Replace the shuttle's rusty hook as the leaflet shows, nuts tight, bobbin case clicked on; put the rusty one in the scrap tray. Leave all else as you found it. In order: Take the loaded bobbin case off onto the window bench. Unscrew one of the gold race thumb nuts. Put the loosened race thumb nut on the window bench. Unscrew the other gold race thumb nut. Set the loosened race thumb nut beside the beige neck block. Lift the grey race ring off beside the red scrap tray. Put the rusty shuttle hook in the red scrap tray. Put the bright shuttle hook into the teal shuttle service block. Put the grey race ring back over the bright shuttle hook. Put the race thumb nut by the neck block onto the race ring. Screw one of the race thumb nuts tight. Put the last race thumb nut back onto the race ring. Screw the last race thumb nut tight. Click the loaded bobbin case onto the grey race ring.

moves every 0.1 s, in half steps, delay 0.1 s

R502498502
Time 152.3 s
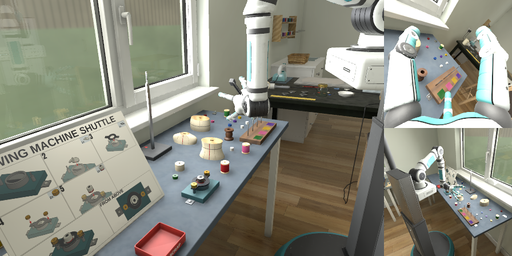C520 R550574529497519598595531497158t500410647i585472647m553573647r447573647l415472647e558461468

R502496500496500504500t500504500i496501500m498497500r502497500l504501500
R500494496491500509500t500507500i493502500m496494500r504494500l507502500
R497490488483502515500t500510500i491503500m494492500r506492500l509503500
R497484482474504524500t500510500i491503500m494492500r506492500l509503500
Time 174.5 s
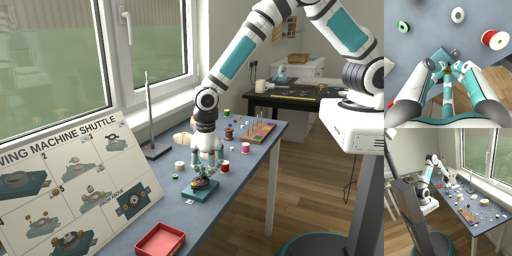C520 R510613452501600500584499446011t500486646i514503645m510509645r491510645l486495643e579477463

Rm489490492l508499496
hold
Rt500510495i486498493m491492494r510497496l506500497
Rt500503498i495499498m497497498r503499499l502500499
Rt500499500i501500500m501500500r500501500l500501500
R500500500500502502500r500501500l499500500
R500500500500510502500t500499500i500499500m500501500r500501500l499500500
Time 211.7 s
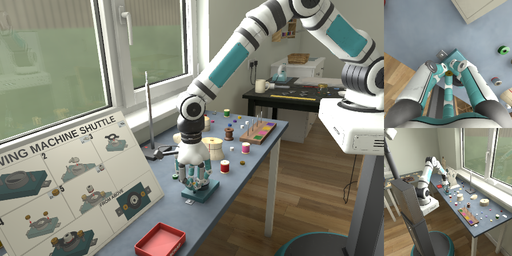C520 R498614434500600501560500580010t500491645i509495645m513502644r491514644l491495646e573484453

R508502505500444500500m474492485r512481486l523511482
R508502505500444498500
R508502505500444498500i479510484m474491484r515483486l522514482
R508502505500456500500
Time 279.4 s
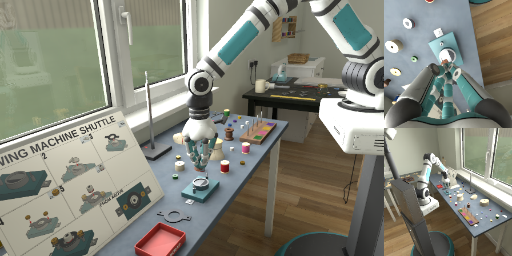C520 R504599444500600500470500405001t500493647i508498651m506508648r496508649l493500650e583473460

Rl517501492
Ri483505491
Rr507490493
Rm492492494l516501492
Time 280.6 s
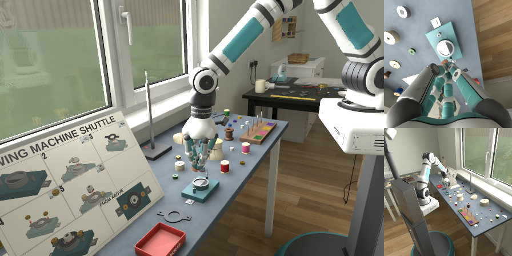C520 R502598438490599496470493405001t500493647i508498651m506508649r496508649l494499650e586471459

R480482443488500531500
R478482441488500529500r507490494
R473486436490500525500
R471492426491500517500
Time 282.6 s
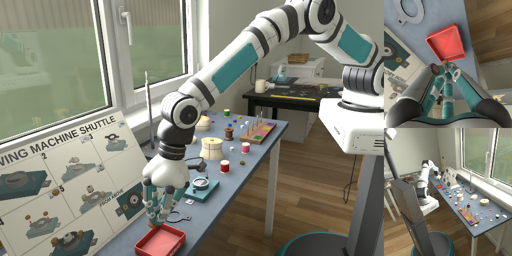C520 R478602383476596486472480406001t500493647i508498651m506508649r496508650l494499650e573495435

R506526506507500485500
R509538507511500481500
R509546509513500479500
R509546509513500479500
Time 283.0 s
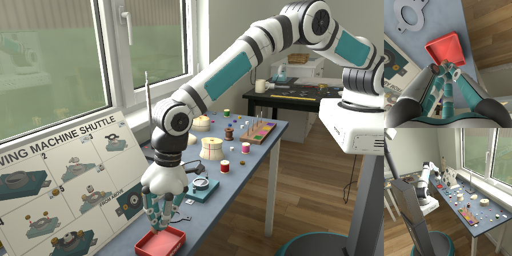C520 R479609385488599493471489405001t500493647i508498651m506508649r496508650l494499650e568505433

R509540507509500483500
R506532506507500487500
R504522504
R504514502500500498500
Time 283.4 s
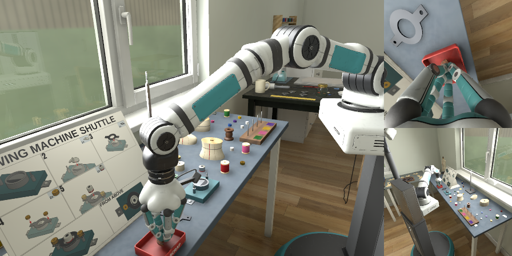C520 R481618386500600500470500405001t500493647i508498651m506508649r496508650l494499650e565517431

R502506502
R502502502i482507490
hold
hold
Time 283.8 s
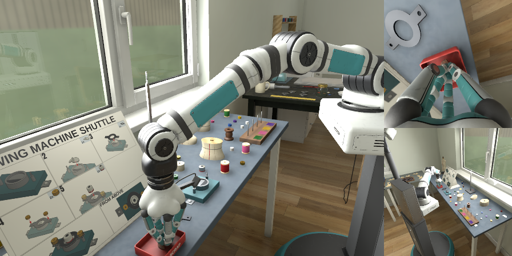C520 R481620386500600499470499405001t500493647i508498651m506508649r496508650l494499650e564517431

Rt500504498i491503495m496496497r504495497l509500496
Rt500499500i501500500m500499500r501500500l500500501
Rm500501500r499501499
Rt500499500i501500498m500501500l499499499
Rt500499500i501500497m500501499r499501498l497499498
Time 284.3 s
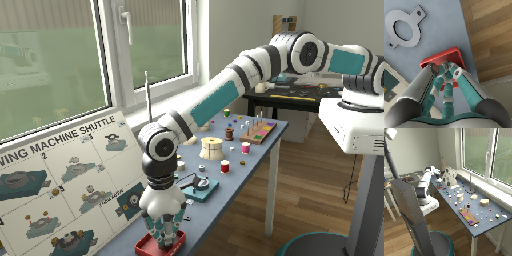C520 R481620386500600499470499405004t500492647i509498651m507509649r495509650l493499651e564517431

Rt500499500i502499497m501501499r499501499l496499498
Rt500496500i505498498m503504499r497503499l491497497
Rt500492499i507497498m503505498r496504499l490496497
R502494502t500491499i507497499m503506499r496505499l491496498
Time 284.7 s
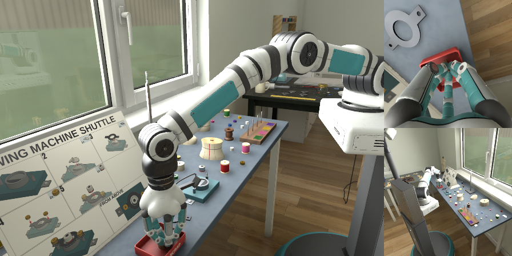C520 R481620386500600499470499405008t500490648i512497648m508510648r494511648l489499649e564517431

R502488502i504498499m502503499l495497499
R502478502t500497500r498502499l499498500
R502468502
R502454502
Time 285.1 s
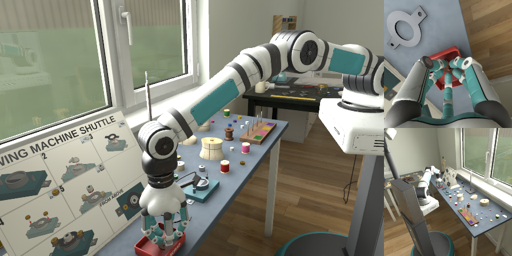C520 R481618386500600499470499405020t500482647i517495647m511515647r490515647l482495646e565516431

R505444508r499500500
R510442525500500504500
R513448547501498508500
R521460573499496512500
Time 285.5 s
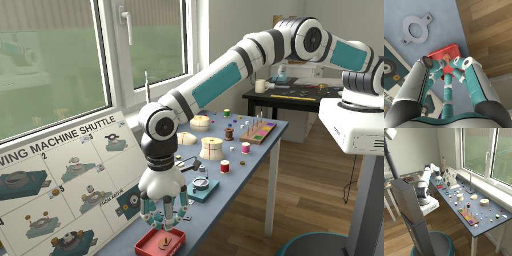C520 R482607388499600499470499405021t500481647i517495647m511515647r490515646l483494646e567507433

R526472590499496514500t500501500m499500500
R529476600499496516500
R529478602501496516500
R531478602501496516500
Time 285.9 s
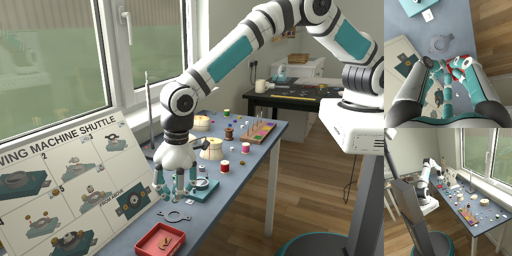C520 R486601407488599498473495404020t500482647i517495647m511515647r489515646l483494646e575487443

R531480600501494516500
R529480600501494516500
R529478600501496516500
R529478602501496516500
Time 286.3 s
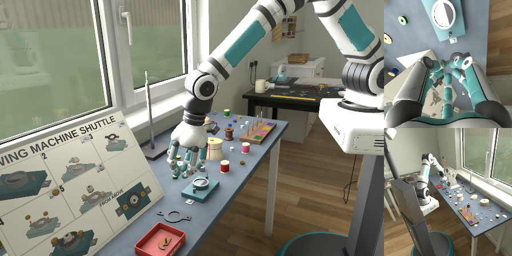C520 R492596429475597497478492403020t500482647i517495647m510515647r489515646l483494646e585473454

R529478602501496516500
R529480600501496514500
R529482600503496512500
R529484602505496508500
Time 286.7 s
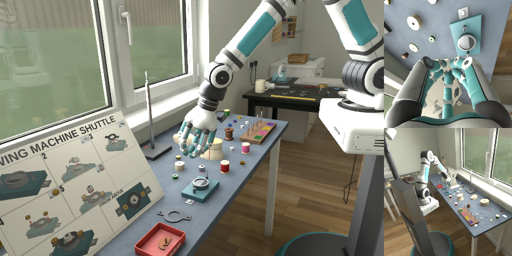C520 R498592451464593496482490402020t500482647i517495647m510515647r489515646l483494646e594464465

R529484602508498505500
R529488600510498501500
R527490600510498499500
R527488602512498497500
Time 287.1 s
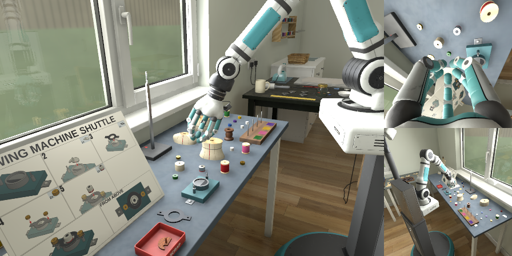C520 R504589473460592500485494401020t500482647i517495647m510515647r489515646l483494646e602460472

R529488602512498497500
R527488602512498497500
R527490602512498497500
R529490602512498497500
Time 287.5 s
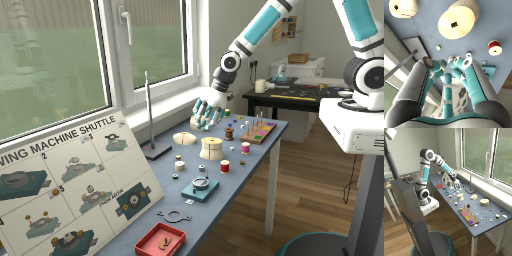C520 R509587496462592507487502401020t500482647i517495647m510515647r489515646l483494646e606459478

R529488602512498497500
R529488600512498497500
R527490600512498499500
R527490602512498499500
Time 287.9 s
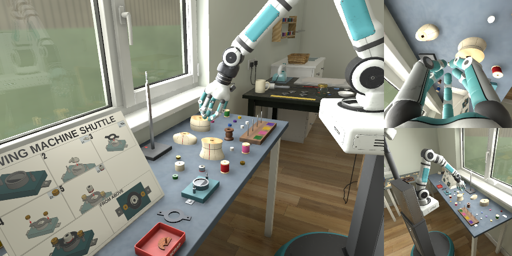C520 R516585521463592514490511401020t500482647i517495647m510515647r489515646l483494646e609458485

R527492602512498497500
R529496600512498497500
R529498600512498497500
R529498602512498497500
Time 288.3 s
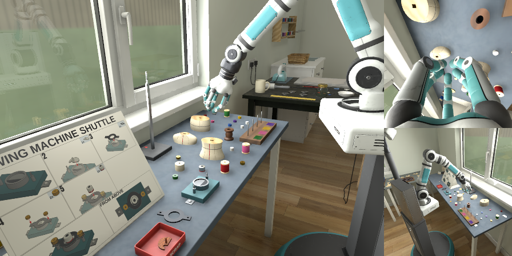C520 R521584541464591520492519402020t500482647i517495647m510515647r489515646l483494646e609459489

R529498602514498497500
R529500600514498497500
R527500600512498497500
R529500600512500497500
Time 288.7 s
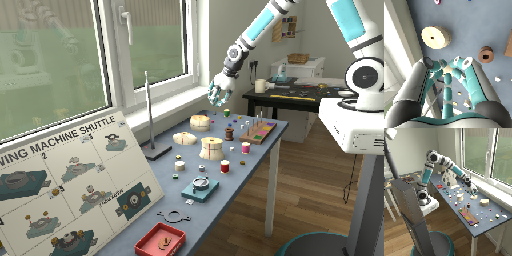C520 R527584564466590528494528404020t500482647i517494647m510515647r489515646l483494646e608461497

R529498600514500497500
R529498598514498497500
R529500598512498497500
R527500596512498499500
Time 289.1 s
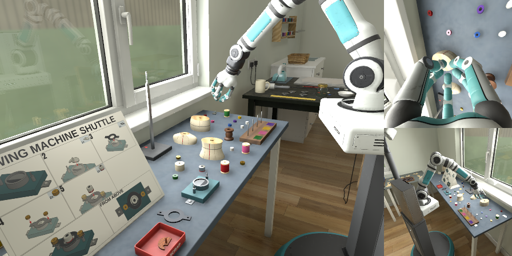C520 R533584586468588535497536407020t500482647i517495647m510515647r489515646l483494646e607465506

R524500586512498499500
R521498565508500497500
R513498539506500498500
R507498518
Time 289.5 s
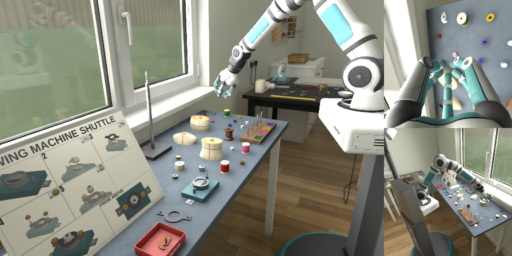C520 R538584605468586541498542409020t500482647i517494647m510515647r489515646l483494646e607470514

hold
hold
hold
hold
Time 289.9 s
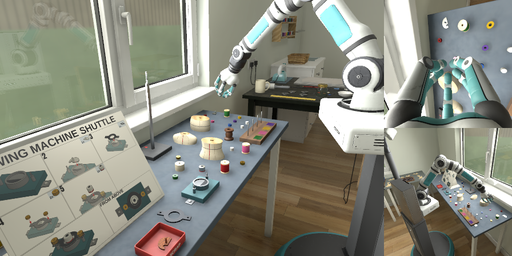C520 R538584608469585542499544410020t500482647i517494647m510515647r489515646l483494646e607471515

hold
R500496496
hold
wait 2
B501496500
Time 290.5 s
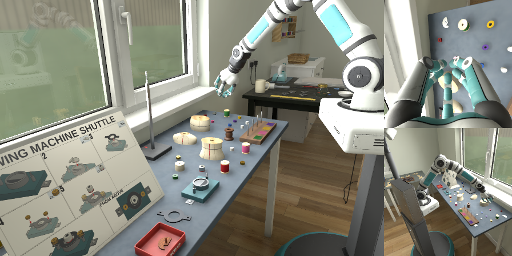C520 R538584608469585542499544410020t500482647i517494647m510515647r489515646l483494646e607470515

B503484500
B506469499
B509456499
B510450499
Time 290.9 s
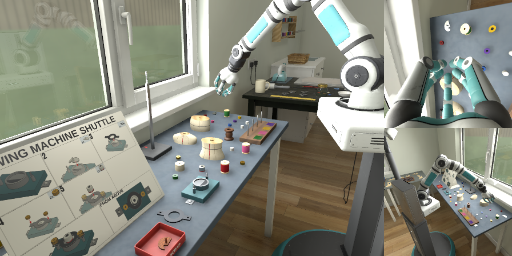C520 R538584616469585543498544410020t500482647i517494647m510515647r489515646l483494646e607471528

B510452500
B508460500
B506473499
hold
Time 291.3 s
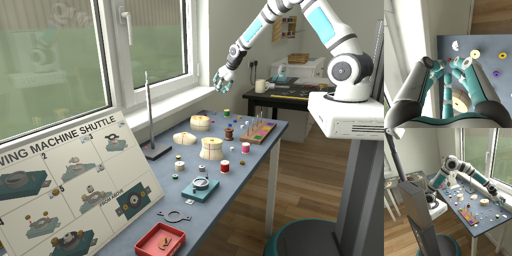C520 R538584636469585542498544410020t500482647i517494647m510515647r489515646l483494646e607470543

hold
hold
hold
hold
